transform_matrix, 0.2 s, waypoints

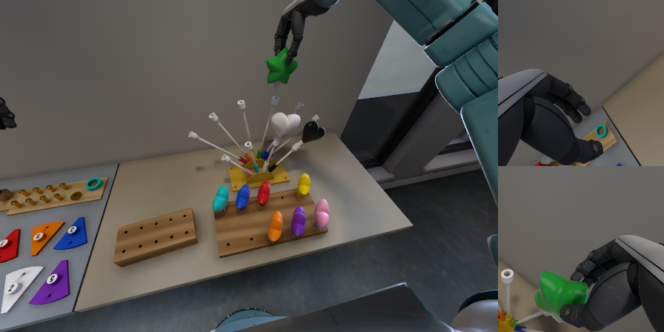R 627 -229 455, -1 17 -98, 100 9 0, 29, tips 15 24 124, 23 69 125, 6 68 125. L 488 360 421, 0 -1 -100, -100 0 0, 36, tips 15 -22 125, 24 -72 125, 6 -73 125. Base. Head -13 48. Camera 124 -18 626, 65 -15 -74, -23 -97 0
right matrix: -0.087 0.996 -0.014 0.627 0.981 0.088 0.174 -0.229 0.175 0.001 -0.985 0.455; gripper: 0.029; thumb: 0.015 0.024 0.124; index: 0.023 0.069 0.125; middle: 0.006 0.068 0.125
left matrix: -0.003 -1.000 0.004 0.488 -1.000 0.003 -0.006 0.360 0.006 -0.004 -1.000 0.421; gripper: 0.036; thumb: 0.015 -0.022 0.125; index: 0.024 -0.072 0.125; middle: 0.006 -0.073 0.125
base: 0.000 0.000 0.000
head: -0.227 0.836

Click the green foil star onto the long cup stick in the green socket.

right matrix: -0.018 1.000 -0.002 0.648 0.984 0.018 0.175 -0.244 0.175 0.001 -0.985 0.453; gripper: 0.014; thumb: 0.016 0.039 0.121; index: 0.023 0.061 0.123; middle: 0.006 0.061 0.123
left matrix: -0.003 -1.000 0.003 0.488 -1.000 0.003 -0.007 0.360 0.007 -0.003 -1.000 0.421; gripper: 0.035
base: 0.000 0.000 0.001
